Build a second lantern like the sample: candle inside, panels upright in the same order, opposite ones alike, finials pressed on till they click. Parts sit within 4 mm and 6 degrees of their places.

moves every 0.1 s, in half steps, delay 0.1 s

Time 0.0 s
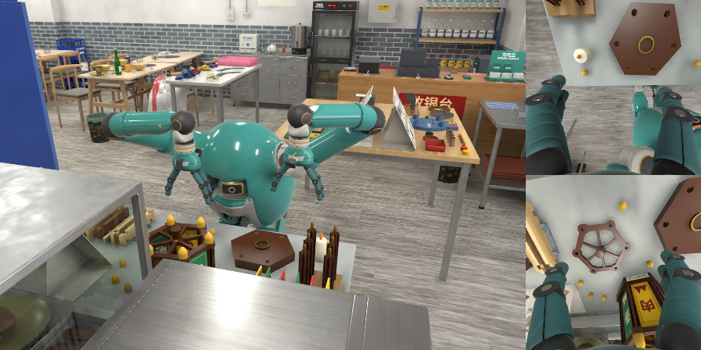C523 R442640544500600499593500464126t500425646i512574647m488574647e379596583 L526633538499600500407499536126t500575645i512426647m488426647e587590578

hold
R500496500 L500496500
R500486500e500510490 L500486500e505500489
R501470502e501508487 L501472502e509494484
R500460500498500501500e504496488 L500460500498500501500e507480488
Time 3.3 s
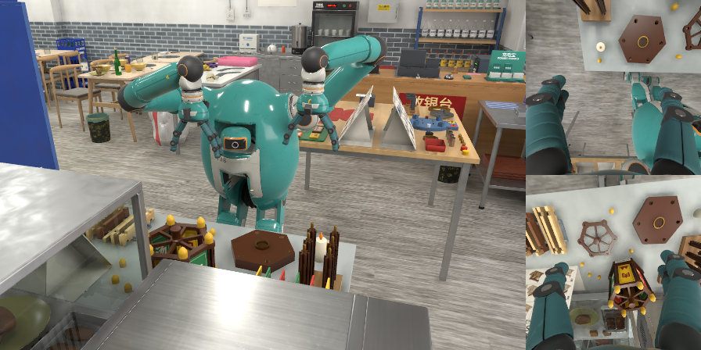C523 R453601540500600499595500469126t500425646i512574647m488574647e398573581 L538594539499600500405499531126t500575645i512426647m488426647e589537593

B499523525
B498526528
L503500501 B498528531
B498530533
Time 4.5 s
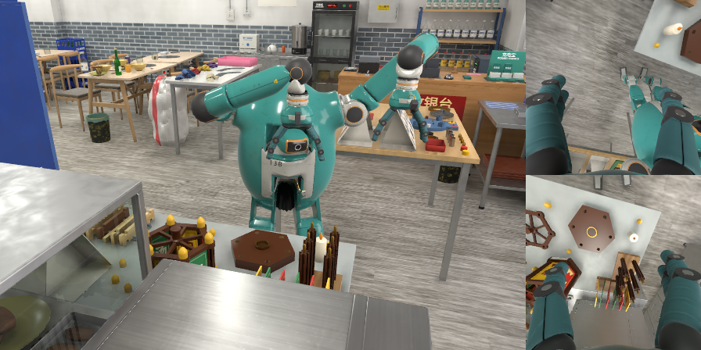C523 R531601530500600499600500501126t500425646i512574647m488574647e465573551 L611594556499600500400499499126t500575645i512426647m488426647e643537623

B497539542
B497538542
B497537540
B498536539
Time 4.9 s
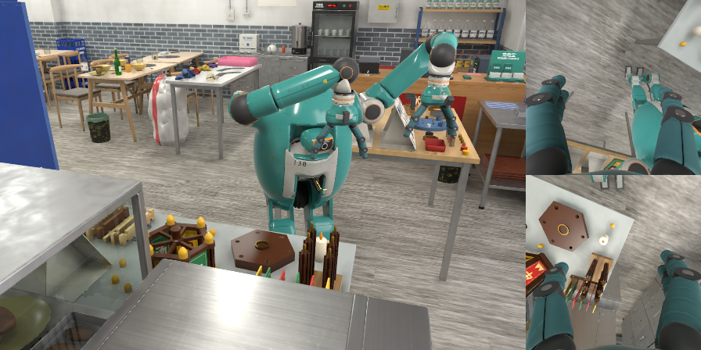C523 R562601533500600499599500514126t500425646i512574647m488574647e494573546 L638594569499600500401499486126t500575645i512426647m488426647e661537640

B498534538
B498533537
B498531534
B498529531
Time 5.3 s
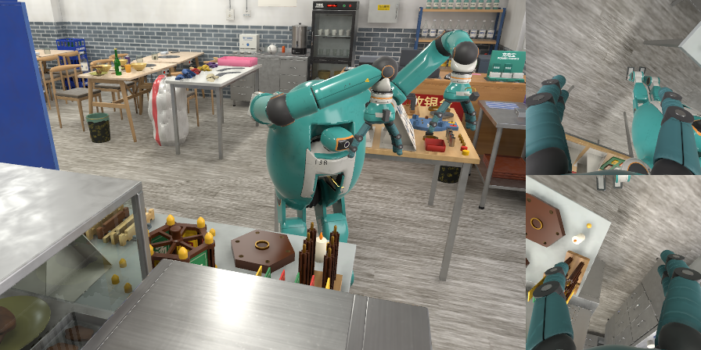C523 R588601539500600499597500525126t500425646i512574647m488574647e519573544 L660594583499600499403499475126t500575645i512426647m488426647e675537656

B498527529
B498525527
B499522524
B499519521
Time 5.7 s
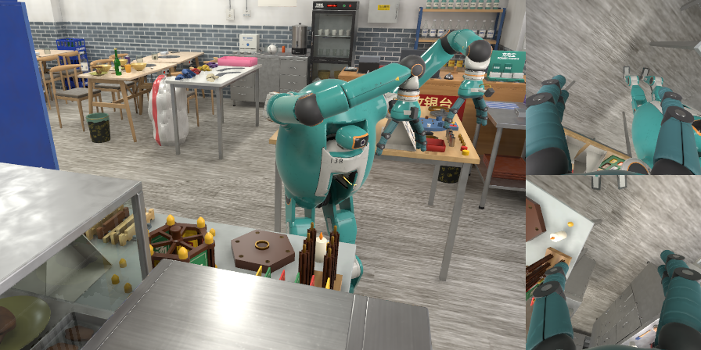C523 R607601545500600499595500533126t500425646i512574647m488574647e538573545 L675594595499600499406499467126t500575645i512426647m488426647e684537669

B499516517
B499512513
B500509510
B500506507
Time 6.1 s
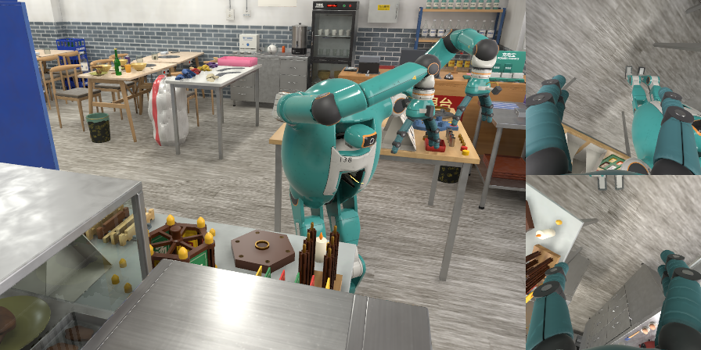C523 R617601549501600499593500537126t500425646i512574647m488574647e548573545 L683594602499600499407499463126t500575645i512426647m488426647e688537676

hold
hold
hold
R485510496t500506500i500494500m500494500e479496495
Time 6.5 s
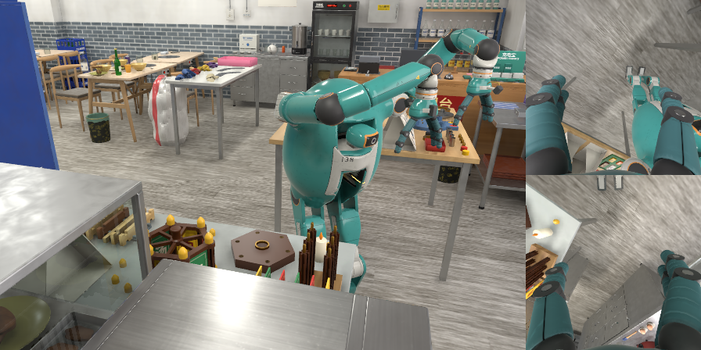C523 R618601550501600499593500537126t500425646i512574647m488574647e549573546 L683594602500600499407499463126t500575645i512426647m488426647e689537677

R471522489t500512500i500488500m500488500e459492489
R452534482t500511500i500489500m500489500e435486486
R437542478t500510499i500490499m500490499e417482488
R422550473t500507500i500489500m500489500e409500487
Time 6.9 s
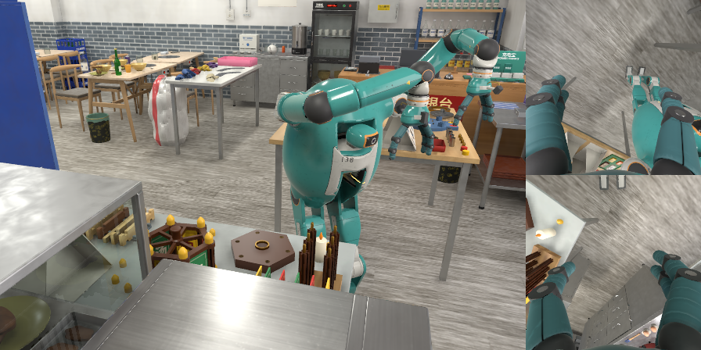C523 R608608546501600499593500537106t500438646i512561647m488561647e535570543 L683594602499600500407499463126t500575645i512426647m488426647e689537677

R418556471t500506500i500489500m500489500e410522488
R418560471t500505500i500488500m500488500
R418554471t500506500i500489500m500489500
R415558471501500502500t500507500i500489500m500489500
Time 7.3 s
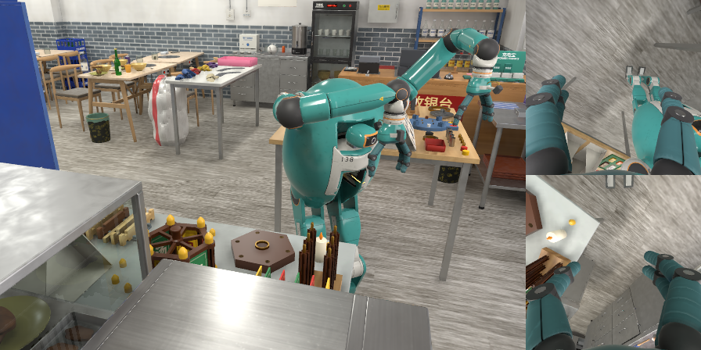C523 R590620540501600499593499537085t500445646i512547647m488547647e516576542 L683594602499600499407499463126t500575645i512426647m488426647e689536677

R415558471t500508500i500488500m500488500
R415558471t500509500i500495500m500495500
R417558469t500509500i500495500m500495500
R418558471t500509500i500497500m500497500e422514524
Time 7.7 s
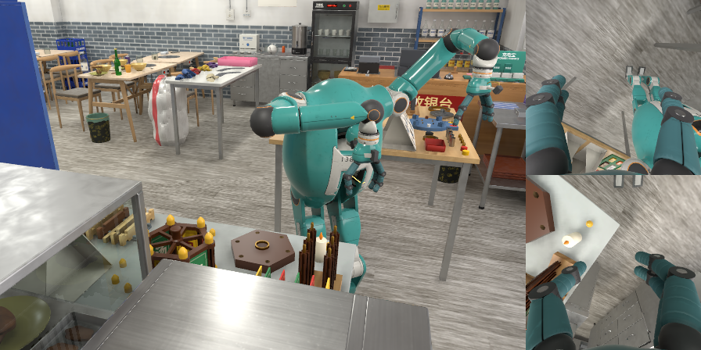C523 R571633534501600500593500537066t500455646i512538647m488538647e497582545 L683594602499600499407499463126t500575645i512426647m488426647e689536677

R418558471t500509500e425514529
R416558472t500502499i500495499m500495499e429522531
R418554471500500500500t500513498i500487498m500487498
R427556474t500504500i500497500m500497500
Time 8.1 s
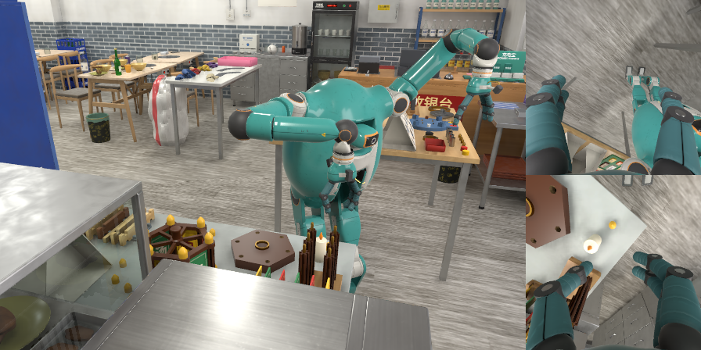C523 R553646528500600500593500537052t500463645i512532646m488532646e482586552 L683594602499600499407499463126t500575645i512426647m488426647e689537677

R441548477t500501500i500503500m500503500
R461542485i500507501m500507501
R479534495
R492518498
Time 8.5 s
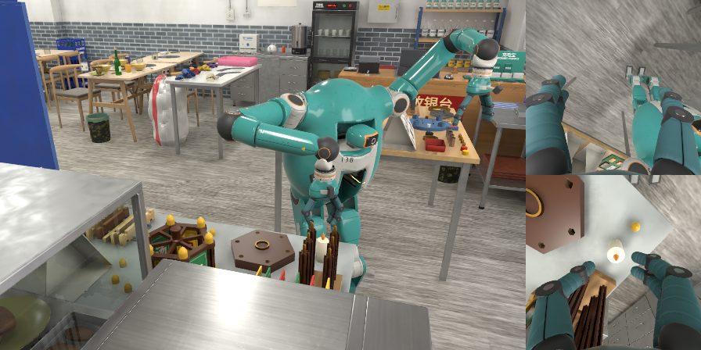C523 R543656525500600500593500537053t500464645i512534647m488534647e476588556 L683594602499600499407499463126t500575645i512426647m488426647e689537677

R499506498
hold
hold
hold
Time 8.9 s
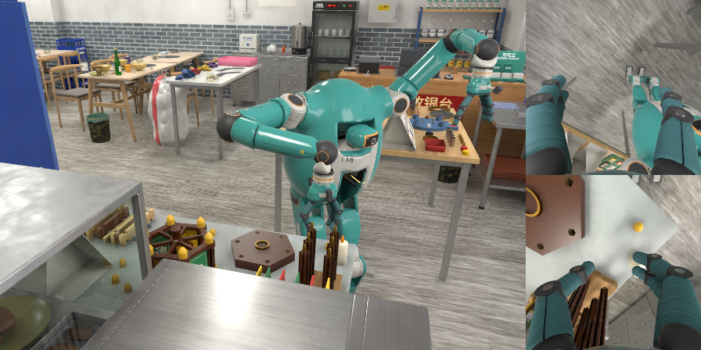C523 R543656524500600500593500537054t500464645i512535647m488535647e476589556 L683594602499600499407499463126t500575645i512426647m488426647e689537677

R513494498
R527488494
R543482488
R555480485
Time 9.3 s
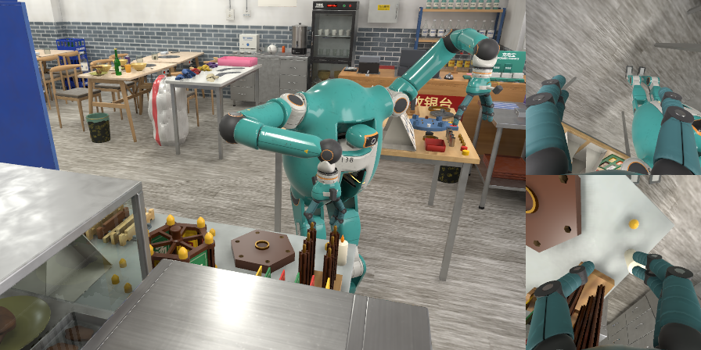C523 R548654523500600500593500537054t500464645i512535647m488535647e480589553 L683594602500600499407499463126t500575645i512426647m488426647e689537677

R559488484
R555502485
R534516489
R511522495
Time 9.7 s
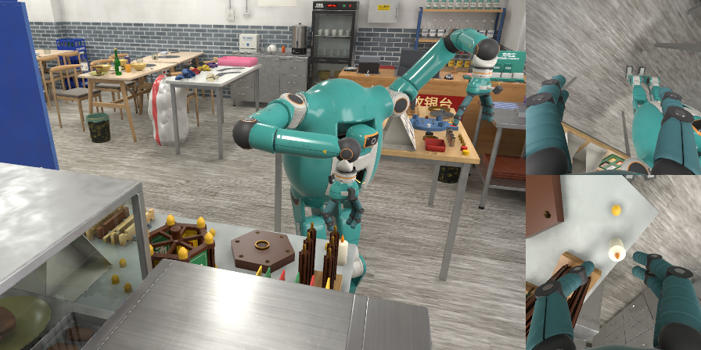C523 R559654520500600500593500537054t500464645i512535647m488535647e490592547 L683594602500600500407499463126t500575645i512426647m488426647e689537677

R502516499
R500504500
hold
hold
R501514502
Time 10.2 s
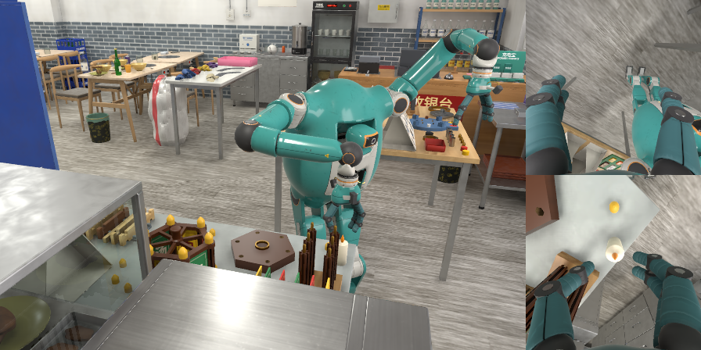C523 R559656520500600500593500537054t500464645i512535647m488535647e490593547 L683594602500600499407499463126t500575645i512426647m488426647e689537677

R503528501
R501538502
R501540502
R500542500
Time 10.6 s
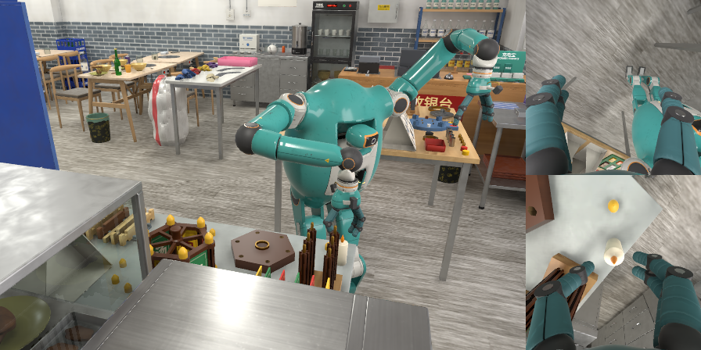C523 R560662520500600500593500537054t500464645i512535647m488535647e490597547 L683594602499600500407499463126t500575645i512426647m488426647e689537677

R500540500
R500536500e504510499
R500528500
R500516500
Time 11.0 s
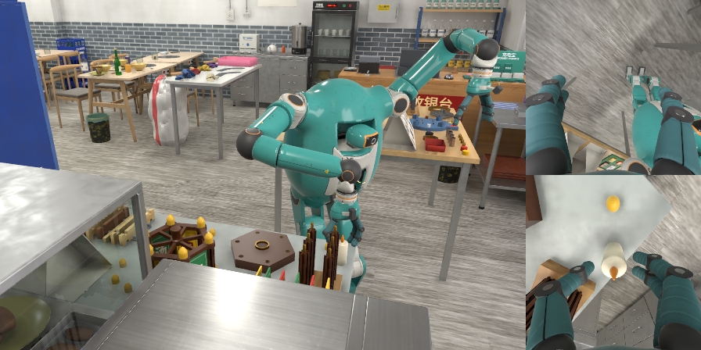C523 R560670520500600500593500537054t500464645i512535647m488535647e491600547 L683594602499600499407499463126t500575645i512426647m488426647e689537677

hold
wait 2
Rt500505500i500495500m500495500
hold
Ri500495500m500495500
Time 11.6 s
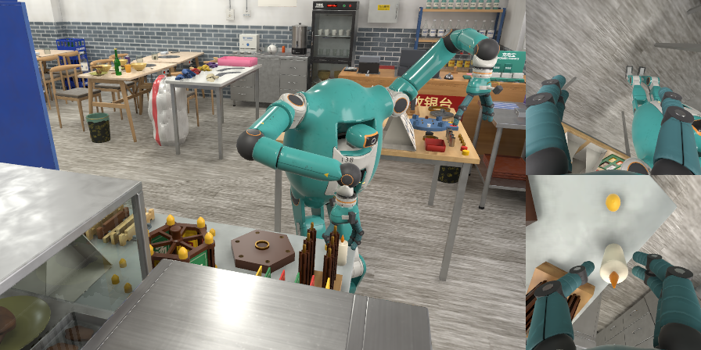C523 R560672520500600500593500537050t500466645i512533647m488533647e491600547 L683594602499600499407499463126t500575645i512426647m488426647e689537677

Rt500505500i500495500m500495500
Rt500505500i500495500m500495500
Ri500495500m500495500
Rt500505500i500495500m500495500
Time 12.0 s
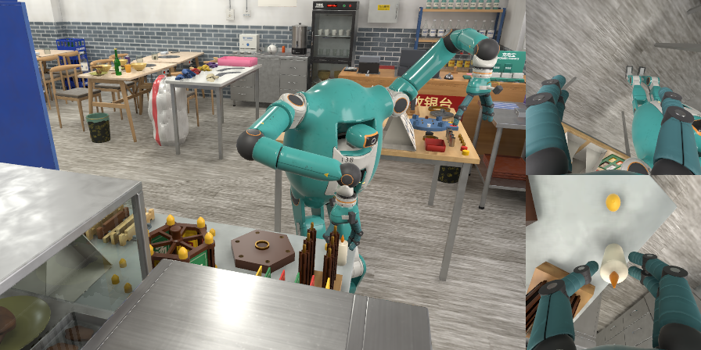C523 R560672520500600500593500537039t500472645i512527647m488527647e491600547 L683594602499600499407499463126t500575645i512426647m488426647e689537677

Rt500504500i500495500m500495500
Rt500504500i500495500m500495500
Rt500504500i500495500m500495500
Rt500505499i500496499m500496499
Rt500518493i500486495m500486495
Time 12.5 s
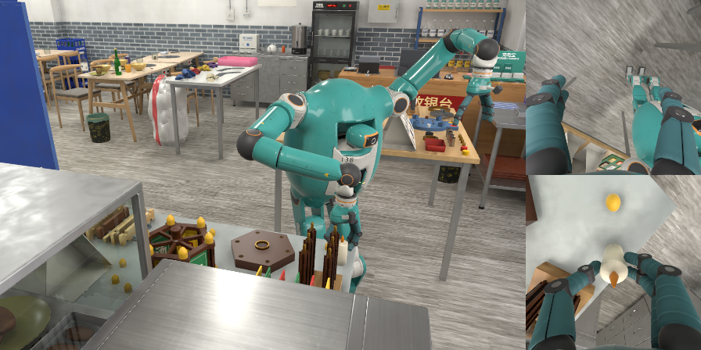C523 R560672520500600500593500537030t500476646i512522647m488522647e491600547 L683594602499600499407499463126t500575645i512426647m488426647e689537677

Rt500530485i500477490m500477490
Rt500533483i500474489m500474489
R500494500t500533483i500474489m500474489
R500484500t500532484
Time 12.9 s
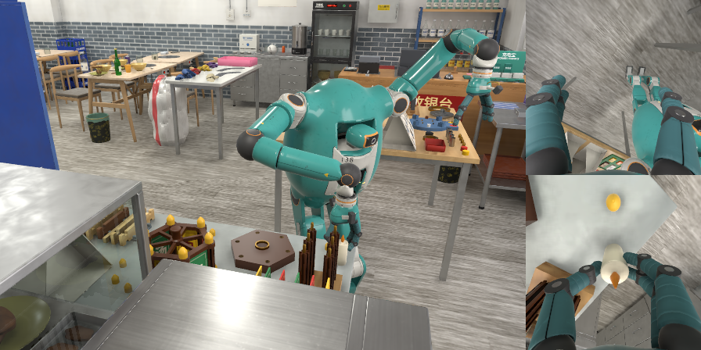C523 R560671520500600500593500537026t500478644i512521646m488521646e491600547 L683594602499600500407499463126t500575645i512426647m488426647e689537677

R500478500
R500476500
R501474502
R500476500
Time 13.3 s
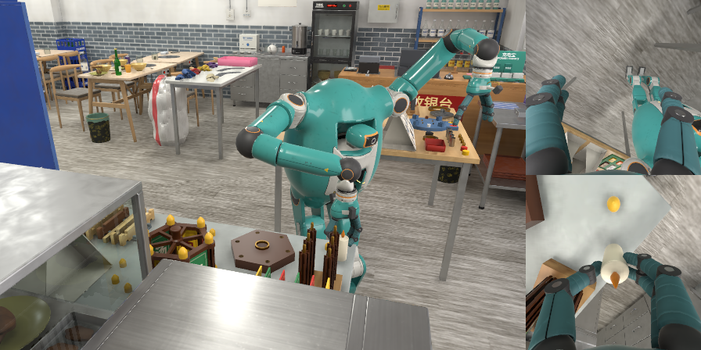C523 R560666520500600500593500537026t500478644i512521646m488521646e490598547 L683594602499600499407499463126t500575645i512426647m488426647e689537677

R500484500
hold
R500498500
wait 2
R488490501
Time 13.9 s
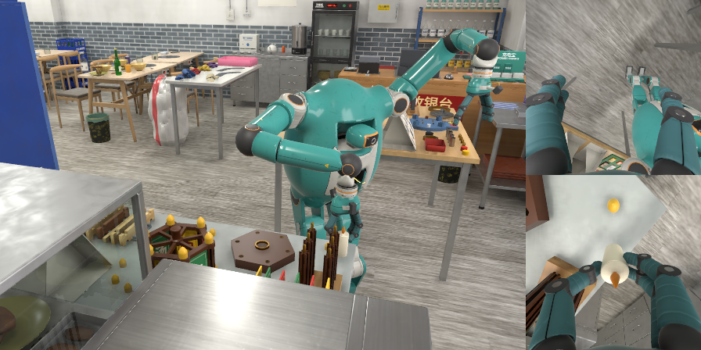C523 R560664520500600500593500537026t500478644i512521646m488521646e490597547 L683594602499600500407499463126t500575645i512426647m488426647e689537677

R472476502
R452462504502500499500
R437452507
R424448508
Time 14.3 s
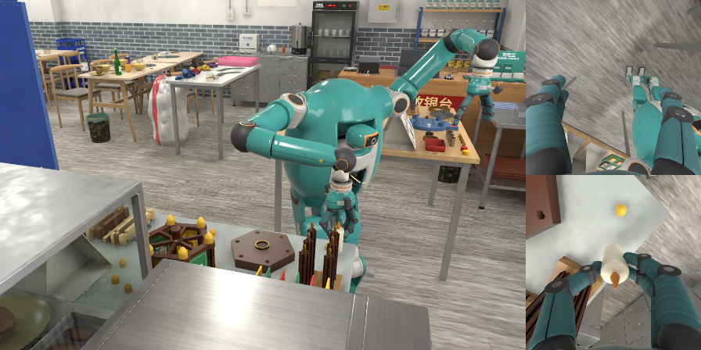C523 R552658520501600500593499537026t500478644i512521646m488521646e482591552 L683594602499600499407499463126t500575645i512426647m488426647e689537677

R416452511
R408462514503500501500
R403476517
R398492521502500499500
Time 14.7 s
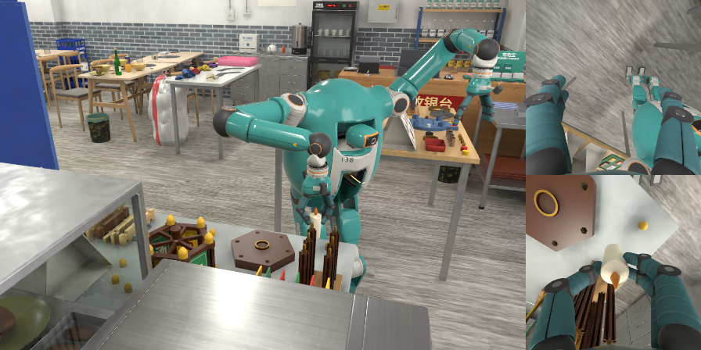C523 R533649523501600501593499537026t500478644i512521646m488521646e467582564 L683594602499600499407499463126t500575645i512426647m488426647e689537677

R399506522502500499500
R399516522
R405522523
R415528521503500501500
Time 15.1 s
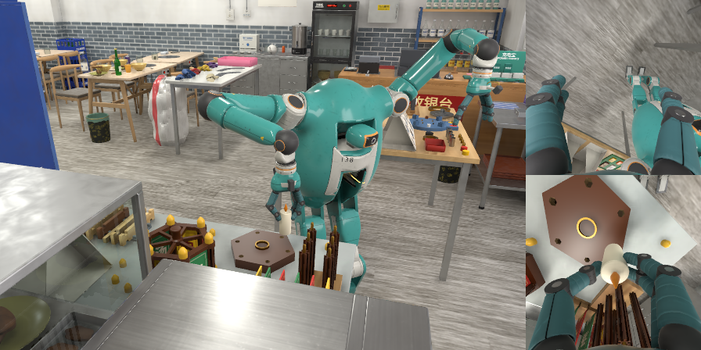C523 R511651529501600502593498537026t500478644i512521646m488521646e457573580 L683594602499600499407499463126t500575645i512426647m488426647e689537677

R432532517
R456534510
R480530506
R494516502
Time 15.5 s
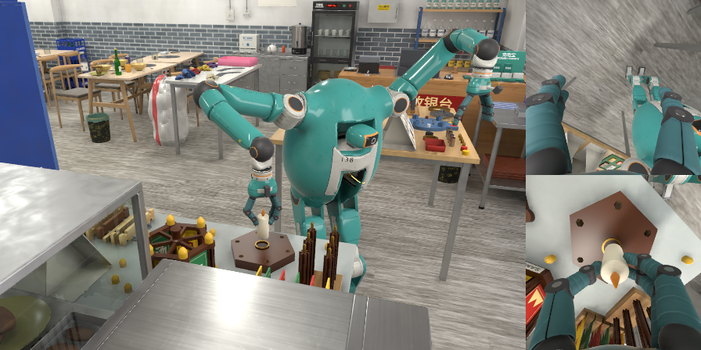C523 R499658532502600503593498537026t500478644i512521646m488521646e455571585 L683594602499600499407499463126t500575645i512426647m488426647e689537677

hold
R500500500
hold
hold
R502504499
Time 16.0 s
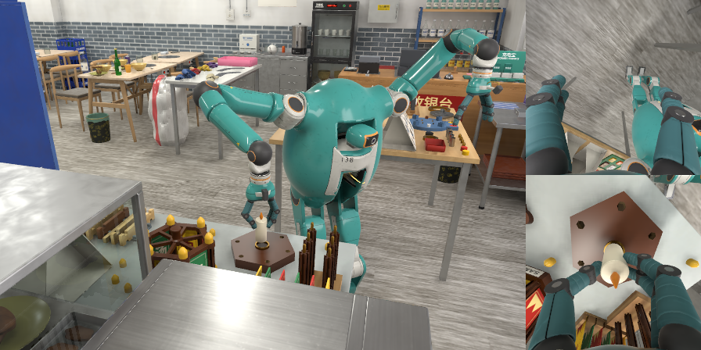C523 R498659532501600503593498537026t500478644i512521646m488521646e455571585 L683594602500600499407499463126t500575645i512426647m488426647e689537677

R503508498
R503510498
R503510498
R503510498
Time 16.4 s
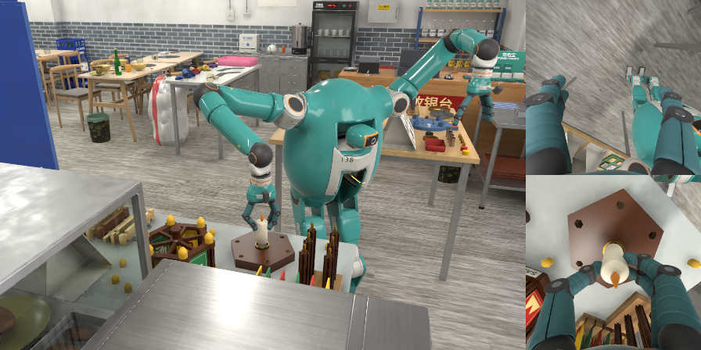C523 R499661532501600503593498537026t500478644i512521646m488521646e455572583 L683594602500600500407499463126t500575645i512426647m488426647e689537677

R502510499
R500510500
R500510500
R500512500
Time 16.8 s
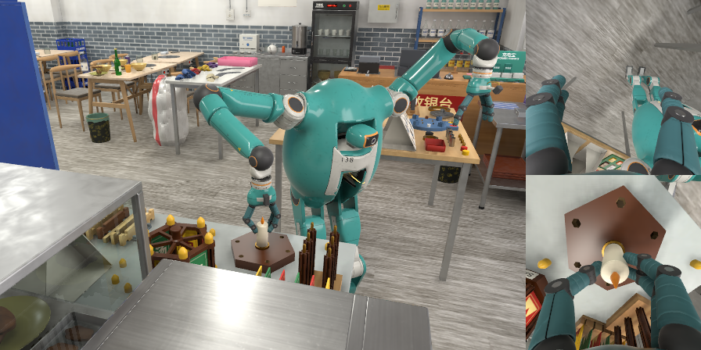C523 R499663532501600503593498537026t500478644i512521646m488521646e455573582 L683594602500600499407499463126t500575645i512426647m488426647e689537677

R500510500
R500506500
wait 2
Rt500517494i500486496m500486496
Rt500500501i500499500m500499500
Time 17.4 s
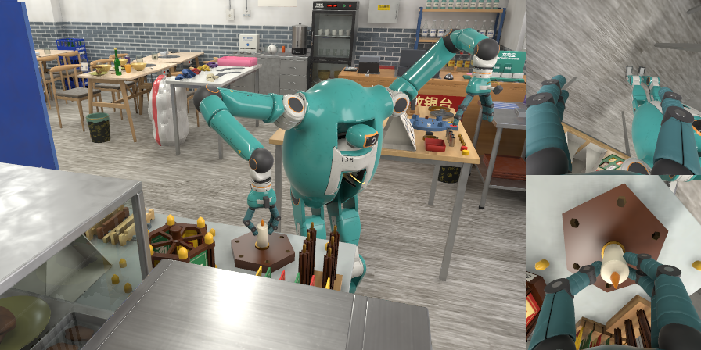C523 R499665532501600503593498537026t500478644i512521646m488521646e455574582 L683594603499600499407499463126t500575645i512426647m488426647e689537677

Rt500499500i500501500m500501500
Rt500498500i500503500m500503500
Rt500497499i500503499m500503499
Rt500492500i500509500m500509500
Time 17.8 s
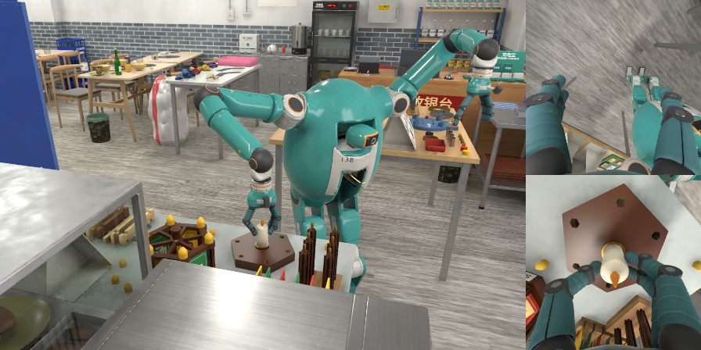C523 R499665532501600503593498537032t500475645i512524647m488524647e455574582 L683594602499600500407499463126t500575645i512426647m488426647e689537677

Rt500488500i500512500m500511500
Rt500491500i500509500
Rt500495500i500505500
Rt500499501
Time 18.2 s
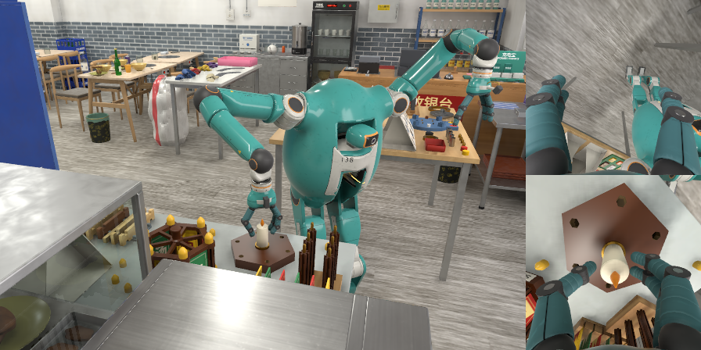C523 R499665532501600503593498537052t500465645i512534646m488534646e455574582 L683594602500600499407499463126t500575645i512426647m488426647e689537677

R500492500
R500478500
R500460500
R500448500499500498500
